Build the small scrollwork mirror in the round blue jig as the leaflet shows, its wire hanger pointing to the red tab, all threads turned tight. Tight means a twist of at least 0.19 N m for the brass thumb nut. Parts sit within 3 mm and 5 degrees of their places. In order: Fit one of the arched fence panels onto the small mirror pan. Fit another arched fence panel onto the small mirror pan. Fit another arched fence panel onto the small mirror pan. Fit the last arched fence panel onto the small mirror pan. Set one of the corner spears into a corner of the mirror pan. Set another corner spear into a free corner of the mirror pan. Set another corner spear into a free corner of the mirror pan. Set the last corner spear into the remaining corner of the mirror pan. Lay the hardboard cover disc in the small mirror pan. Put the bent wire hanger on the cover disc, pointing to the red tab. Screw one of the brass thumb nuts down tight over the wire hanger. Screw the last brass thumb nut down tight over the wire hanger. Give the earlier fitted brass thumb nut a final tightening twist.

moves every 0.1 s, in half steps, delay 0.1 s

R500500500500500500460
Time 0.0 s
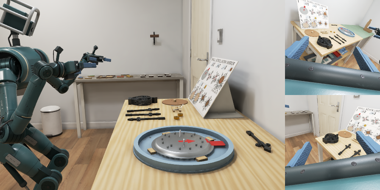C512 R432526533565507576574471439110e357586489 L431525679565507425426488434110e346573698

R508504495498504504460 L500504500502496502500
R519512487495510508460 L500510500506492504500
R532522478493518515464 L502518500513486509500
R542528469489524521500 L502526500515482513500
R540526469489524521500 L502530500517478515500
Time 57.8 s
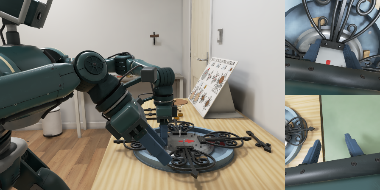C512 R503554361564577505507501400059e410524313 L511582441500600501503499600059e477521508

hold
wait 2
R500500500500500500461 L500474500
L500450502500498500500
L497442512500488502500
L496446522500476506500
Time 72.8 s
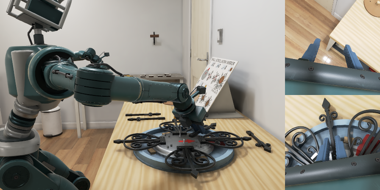C512 R547580460546577544569501427015e466523387 L453554626559577526540500408059e347520628

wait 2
R500474500
R504452498
R527442488500510498500
R554450476500524498500
R572468469500532500500
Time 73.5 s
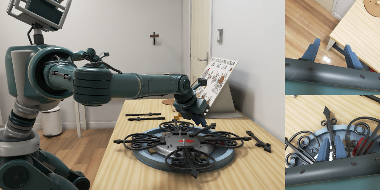C512 R551571459549576542565500424015e467522388 L453554626559577526540500408059e347520628

R582486462500536500510e534484526
R583496460500536498500e538482529 Le500494498
R581500460500536498500e536484533
R581502460500538498500e539486537
R583502460500538498500
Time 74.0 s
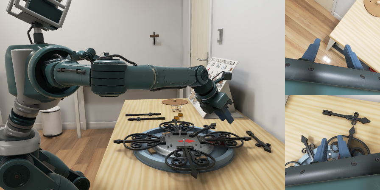C512 R573568448560576523536500407025e477518396 L453554626559577526540500408059e347520628

R581508458500538498500
R575520461500536498500
R552532474500524498500
R527538486500512500500
R512528493500506500500
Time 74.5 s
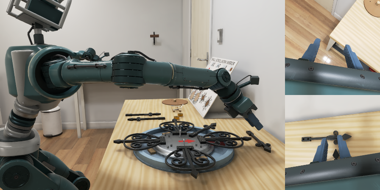C512 R591573439565576506508500400025e487518408 L453554626559577526540500408059e347520628

hold
hold
R498500500
hold
R500506500500506500500
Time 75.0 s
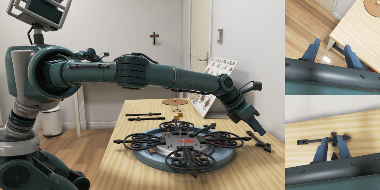C512 R592575439565576504506500400025e488518408 L453554626559577526540500408059e347520628

R500514500500512500500
R502532502498514500500
R506544502500514500500
R506544502
R504536502
